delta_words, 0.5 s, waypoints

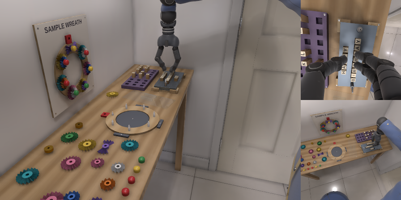R 94 399 1188, 3 100 -1, 97 -3 -26, 17, tips 0 -20 176, 15 19 178, -15 19 179. Base. Camera 478, 0 45 89, 100 0 0

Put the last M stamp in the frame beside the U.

R left 114 down 3 away 98 tipaway 1 cw 2 tipleft 1 open 1t500500500i500500500m500500500 B500500500
